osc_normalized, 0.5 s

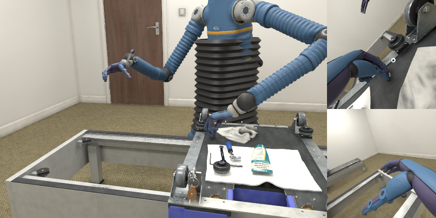R 841 -1 278, 25 85 -47, 97 -24 9, 116, tips 15 -27 139, 23 111 142, 6 111 142, -11 111 137. L 552 501 18, 18 -17 -97, -68 69 -25, 2, tips 15 -31 144, 24 -50 142, 7 -47 141, -9 -33 66. Camera 1416 1496 517, -49 -83 -27, -86 51 -2

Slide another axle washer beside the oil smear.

[0.000, 0.001, 0.000, 0.000, 0.000, 0.000, -1.00, 0.000, 0.000, 0.000, 0.000, 0.000, 0.000, 0.000, 0.000, 0.000, 0.000, 0.000, 0.000, -0.012, 0.011, 0.002, -0.112, -0.110, -0.005, 1.00, 0.000, 0.000, 0.000, 0.000, 0.000, 0.000, 0.000, 0.000, 0.000, 0.000, 0.000, 0.000]
